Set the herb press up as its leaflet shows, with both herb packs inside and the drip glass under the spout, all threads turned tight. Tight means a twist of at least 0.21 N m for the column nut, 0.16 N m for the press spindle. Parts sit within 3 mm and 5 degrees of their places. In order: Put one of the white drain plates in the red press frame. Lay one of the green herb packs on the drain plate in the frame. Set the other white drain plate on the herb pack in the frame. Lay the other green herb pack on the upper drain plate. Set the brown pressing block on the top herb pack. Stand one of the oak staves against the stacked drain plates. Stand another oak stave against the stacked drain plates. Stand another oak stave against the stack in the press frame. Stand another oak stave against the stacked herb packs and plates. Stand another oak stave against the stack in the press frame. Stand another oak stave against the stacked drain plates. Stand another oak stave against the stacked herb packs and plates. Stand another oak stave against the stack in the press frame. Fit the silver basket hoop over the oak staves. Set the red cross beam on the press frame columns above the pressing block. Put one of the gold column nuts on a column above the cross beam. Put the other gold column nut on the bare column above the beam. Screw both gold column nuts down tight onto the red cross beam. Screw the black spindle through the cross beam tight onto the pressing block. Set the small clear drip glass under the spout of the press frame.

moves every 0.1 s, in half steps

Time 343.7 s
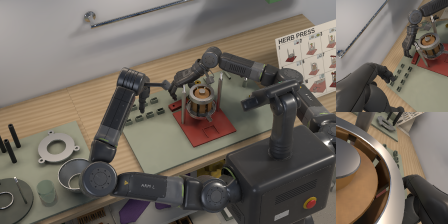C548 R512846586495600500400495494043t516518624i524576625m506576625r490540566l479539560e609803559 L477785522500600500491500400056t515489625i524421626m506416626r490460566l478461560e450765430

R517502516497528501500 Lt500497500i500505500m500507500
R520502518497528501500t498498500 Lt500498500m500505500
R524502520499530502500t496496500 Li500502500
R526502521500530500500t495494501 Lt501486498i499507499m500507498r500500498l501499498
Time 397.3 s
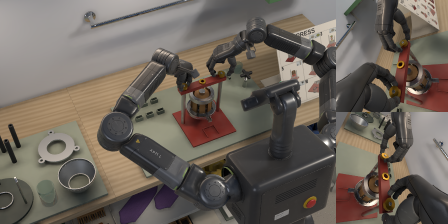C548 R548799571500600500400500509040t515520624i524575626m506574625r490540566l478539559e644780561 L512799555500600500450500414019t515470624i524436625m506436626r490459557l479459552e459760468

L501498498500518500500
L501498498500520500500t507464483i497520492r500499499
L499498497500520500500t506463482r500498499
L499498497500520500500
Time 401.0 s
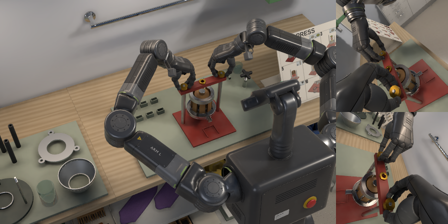C548 R548799572500600500402500521023t515527624i524565626m506565626r490540566l478539559e644779561 L512799555500600500410500456022t517471624i524434626m505436626r490457556l478459551e462769477

R500498496500530500500t500500499m500499499 L500498496500482500500t500501499i499498499m500498499
Rt502517495i498490497m500492496r500501498l501500499 Lt500502500i500498500m500498500
Rt505533486i497482494m499484492r500500497l501500497 L501490498t500508500i500492500m500492500r500502503l500500502
R501496498t507543478i496477490m499479489 L501474498t499509501i500491500m501489500r500501503l500501503
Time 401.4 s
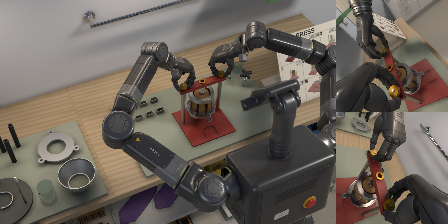C548 R548800571500600500406500533020t514528624i524563626m506563625r490540565l479539559e645777560 L512799555500600500414500449026t517473624i524431626m505433626r490457556l478459551e461768476

R501496498502500501500r500500497l501500497 L503464499t499507500i500494499m501492499r500502506l501502506
R501496498t506539481i495479491m499481491r500500497 L502468496t499503500i500500499m501498500r500500504
Rt506541479i494479491m498480490l501501498 L502478496i500502500r500501502l500500503
Rt506540480r500500497l500500498 Lm500501500r500500502l500500502
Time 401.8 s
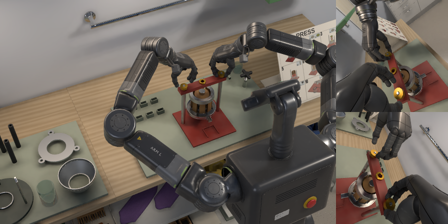C548 R548800571500600501406500534017t515529624i526562625m506562625r490540561l479539555e645777560 L512794555500600500414500449041t516481624i524425625m506425625r490459562l479461557e462766476

Rt506534485i495482493m500484493l500500498 Lr500500502l500500502
Rt505528490i495485495m500487495r500501497l500500498 Lr500500502
Rt505527490l500501498 Lr500500502
Ri496485495m499487495r500501498
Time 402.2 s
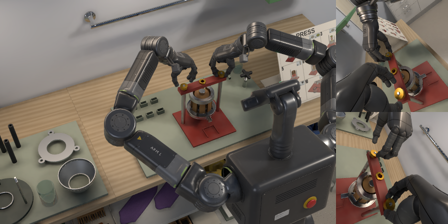C548 R548799571500600501406500533019t515529624i525562626m507563625r490541558l479540552e645777560 L512793555500600500414500449041t515481624i524426625m506426625r490459564l478461559e462766476

Rt505526491m499488495r500501498l500501499
R501496498500504500500t505525491i497486495l500501499 Lr500501501
R501496498500512500500t504526491r500501499
R501496498500518500500
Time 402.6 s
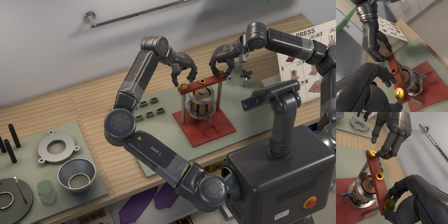C548 R548799571500600500407500536019t515529624i525562626m506562625r490541556l478541551e645777560 L512793555500600500414500449041t515481624i524426625m506425625r490460566l478461559e462766476

R501496498500522500500t504528489i497484494m500488494r499502499
R501498498500522500500
R499496497500522500500
R499496497500520500500
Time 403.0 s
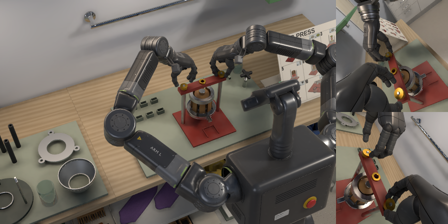C548 R548800571500600500412500548018t514529624i525562626m506562625r490543556l478541551e644776560 L512793555500600500414500449041t515481624i524426625m506425625r490460566l478461559e462766476

R499496497500520500500t506530488i496484494m499486494
R501496498500520500500t507534486i496482493m499484493
R501496498500520500500t508537483i495480492m499482492
R501496498500522500500t509540480i495478491m499481491
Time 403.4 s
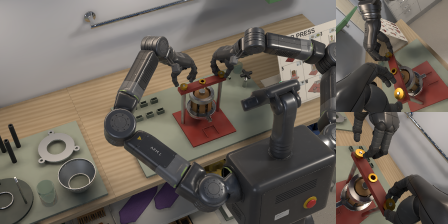C548 R548799571500600500420500560018t514529624i525562626m506562625r490543556l478541551e643774560 L512793555500600500414500449041t515481624i524426625m506425625r490460566l478461559e462766476

R499496497500522500500e490482498
R499496497502520501500t508539481i497478491m499482491
R501496498503520499500t507538482i498478491
R501496498501522498500
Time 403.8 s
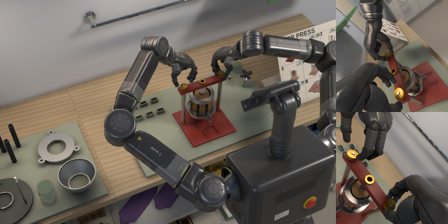C548 R548799571499600501430499571018t515529624i524562626m505562625r490543556l478541551e642771559 L512793555500600500414500449041t515481624i524426625m506425625r490460566l478461559e462766476

R499496497500522500500t507536483i497480491m500484492
R499496497500522500500t507535484i495481492
R499496497500520500500t508534485i495482493m500485493
R499496497500520500500
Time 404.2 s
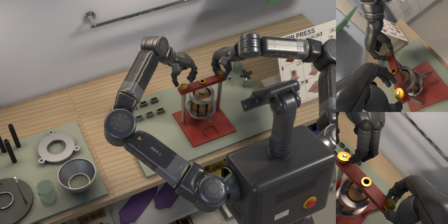C548 R548799571500600501439499579018t513529624i524562625m505562625r490543556l478541551e639770559 L512793555500600500414500449041t515481624i524426625m506425625r490460566l478461559e462766476

R501496498500522500500
R501496498500522500500
R501496498500522500500
R501496498500518500500
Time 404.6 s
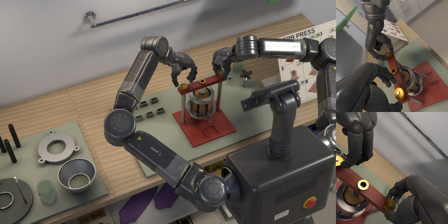C548 R548799571500600501452499588018t512529624i523562626m505562625r490543556l478541551e637768559 L512793555500600500414500449041t515481624i524426625m506425625r490460566l478461559e462766476

R501498498500514500500
R501498498500510500500
R501496498500508500500t511534485m501483492
R501496498500508500500
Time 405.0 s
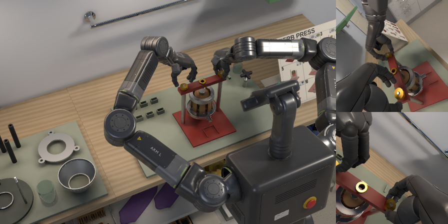C548 R547799571500600501458499591018t512529624i523562626m505563625r490543556l478541551e635768559 L512793555500600500414500449041t515481624i524426625m506425625r490460566l478461559e462766476

R501496498500508500500
R499498497500508500500
R499498497500508500500
R499498497500508500500t512534486
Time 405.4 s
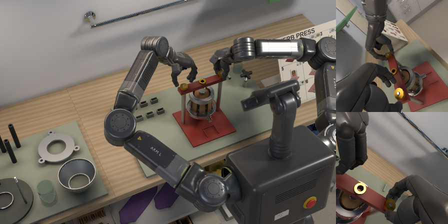C548 R548799571499600501463499593018t512529624i524562626m507563625r490543556l478541551e634767559 L512793555500600500414500449041t515481624i524426625m506425625r490460566l478461559e462766476

R499496497500508500500
R499496497500508500500
R499498497500508500500
R501498498501508498500t514534485i497483493m498484492
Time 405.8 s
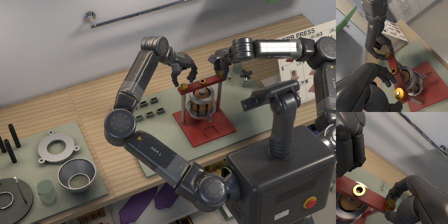C548 R547799571499600501467499594018t512529624i523561625m507563625r490543556l478541551e633767559 L512793555500600500414500449041t515481624i524426625m506425625r490460566l478461559e462766476

R501498498500508500500
R499498497500508500500
R501498498500508500500t512536484i497482493
R501496498500508500500t511537483i497481492m500483492
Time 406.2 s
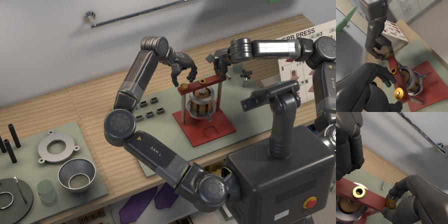C548 R547799571499600501472499596011t526535622i523560625m505563625r490543556l478541551e632766559 L512793555500600500414500449041t515481624i524426625m506425625r490460566l478461559e462766476

R501498498500500500500t497529486i497481492m500481491
Rt492512494i498483493m500483492
R505496489
Rt492513494m501485493
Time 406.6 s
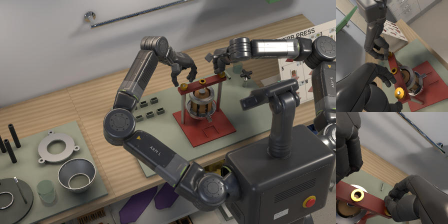C548 R546800573499600501472499596000t528552616i522555624m504557623r490543556l478541551e632766559 L512793555500600500414500449041t515481624i524426625m506425625r490460566l478461559e462766476

Rt492515493i497482493m501484493
Rt492515492m499483491
Rt494515492i496481492m496482491
R504498486498492499500t493510495i498485494m495485493r500500501l500500501
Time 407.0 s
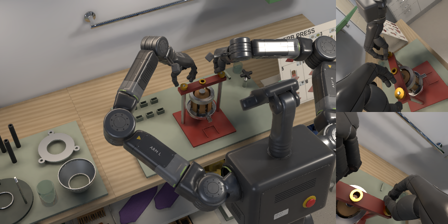C548 R547799573499600501472499596000t530552617i523555625m510557624r490543556l478541551e632766559 L512793555500600500414500449041t515481624i524426625m506425625r490460566l478461559e462766476

R505498485499484497500t491493503i499499498m496497497r500497503l500500503
R505498485499478497500t490473507i501513500m498513500r501496506l501498507
R507498485497476497500t489467507i501515500m500516500r500499505
R509498491497482497500t488465507i501515501m500516500r500500504
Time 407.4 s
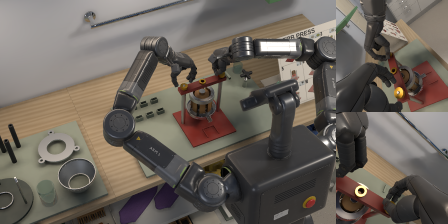C548 R546799571500600500461500592015t526537622i525566625m507568625r490540561l479540557e634767559 L511793554500600500414500449041t515481624i524426625m506425625r490460566l478461559e462766476

R509502500498490499500t486473502i499509500m500508500r500500502l500499502
Rt493493500i499504500m499502500r500500502l500500502
Rt497502500r500500502
Rt501506500r500500502
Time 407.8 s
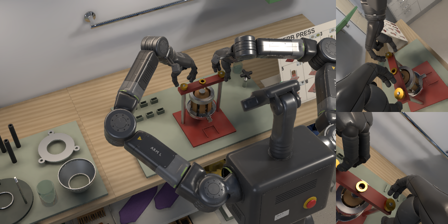C548 R548799571500600500457501590044t514515624i524574625m506575625r490540564l478539559e635768559 L512793555500600500414500449041t515481624i524426625m506425625r490460566l478461559e462766476

Rr500500502
hold
hold
R501498498500482500500
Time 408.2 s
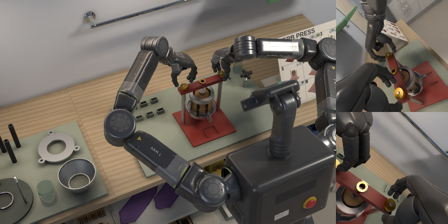C548 R548799571500600500457500590040t515519624i524574625m506575625r490540566l478540560e635768559 L512793555500600500414500449041t515481624i524426625m506425625r490460566l478461559e462766476

R501498498500454500500
R503498497500434500500
R505498498500426500500e543530502
R504498500499424502500
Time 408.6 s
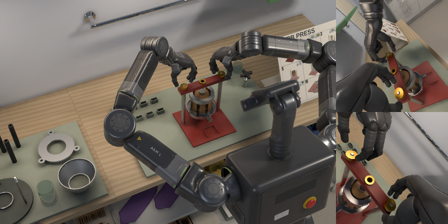C548 R548799571501600500431501573040t515519624i524574625m506575625r490540566l478540560e641773560 L512793555500600500414500449041t515481624i524426625m506425625r490460566l478461559e462766476

R503498499499424502500
R501498498499424502500
R501498498500426500500
R501498498500440500500
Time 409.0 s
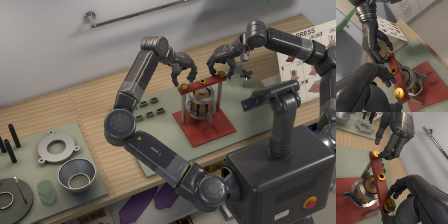C548 R548799571501600499403501524040t515519624i524574625m506575625r490540566l478540560e644779561 L512793555500600500414500449041t515481624i524426625m506425625r490460566l478461559e462766476

R501498498502464501500
hold
R503498497500498500500
hold
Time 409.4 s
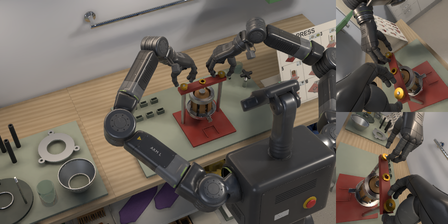C548 R548799571500600500400500508040t515519624i524574625m506575625r490540566l478540560e643781561 L512793555500600500414500449041t515481624i524426625m506425625r490460566l478461559e462766476

R501498498
hold
hold
R501498498500498500500
R501498498500484500500t500505500i500494500m500495500
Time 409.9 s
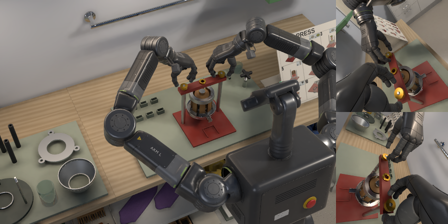C548 R548799571500600500400501508040t515519624i524574625m506575625r490540566l478540560e643781561 L512793555500600500414500449041t515481624i524426625m506425625r490460566l478461559e462766476

R501498498500472500500t500511500i500488500m500489500
R501498498500476500500t500511500i500488500m501489500
Rt500510500i500490500m501489500
Rt500499500i500499500m501500500
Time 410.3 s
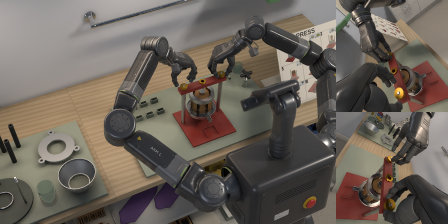C548 R548799571500600500400500494022t515527625i524563626m507565626r490540566l478540560e641782562 L512793555500600500414500449041t515481624i524426625m506425625r490460566l478461559e462766476

Rt501516495i498492497m499493497r500500499l500500499
Rt503533486i497485493m499486492r500500497l500500497
Rt506543478i496479491m499479490l501500497
Rt505541479m499480490r500500497
Rt505541479i497477491m498479490r500500497l501501498
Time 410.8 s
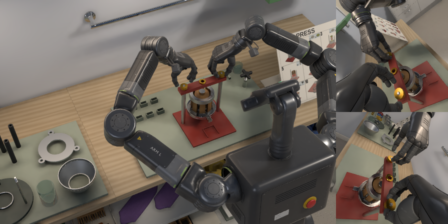C548 R548799571501600500400501494019t515530624i522563625m508565625r490540563l479540557e641782562 L512793555500600500414500449041t515481624i524426625m506425625r490460566l478461559e462766476

Rl501500498
Rr500500497l500500498
Ri494482492m501479490r500500497l500500498
Rt505539480i494484493m501480490l500500498
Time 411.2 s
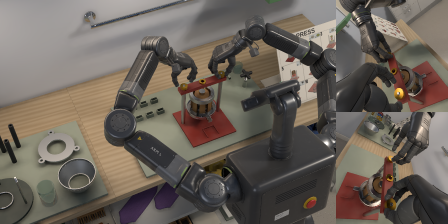C548 R548799571501600500400501494016t515531624i526559625m505564625r490540559l479540554e641782562 L512793555500600500414500449041t515481624i524426625m506425625r490460566l478461559e462766476

Rt505537481i494484493r500501498l500501498
R500498500500506500500t505536483i495484494m500481491r500501498l500501498e505492498
R499496502502512501500
R499496502502518501500t506535484r500501499l500501499
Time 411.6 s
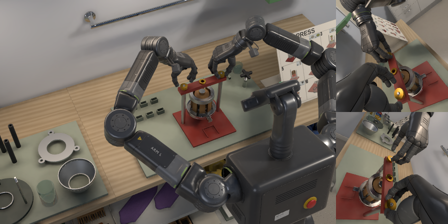C548 R548799570501600499400501496016t514531624i525560625m504565625r490541557l478541552e642781561 L512793555500600500414500449041t515481624i524426625m506425625r490460566l478461559e462766476

R497498501502522501500t506534484l500501499
R499498502500520500500
R499498502500516500500t507533485i496485493m500481491r499502499
R499496502500510500500i496486494
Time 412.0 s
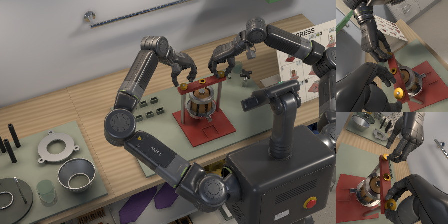C548 R548799570500600499400500509017t512530624i525559625m505565625r490542556l478542551e643780561 L512793555500600500414500449041t515481624i524426625m506425625r490460566l478461559e462766476

R499496502502510501500
R500496504502508501500t510534485
R500496504502508501500t510535484i497486494
R500496504500510500500
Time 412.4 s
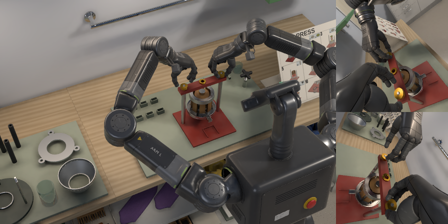C548 R548799570500600500401500513017t511530624i524559625m504565625r490543556l478542551e644780561 L512793555500600500414500449041t515481624i524426625m506425625r490460566l478461559e462766476

R500496504500510500500
R498496504500510500500
R498496504502510501500t511535484i496486494m501480491
R498496504502510501500
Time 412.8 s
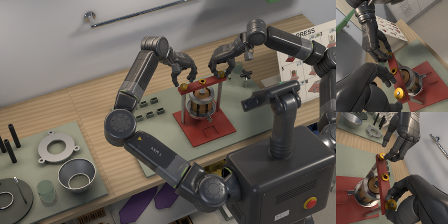C548 R548799570500600499401500517016t511530624i525558624m505565625r490543556l478542551e644780561 L512793555500600500414500449041t515481624i524426625m506425625r490460566l478461559e462766476

R501496503502508501500
R501496503500508500500
R499496502500510500500t513535484m499480490
R499496502500510500500
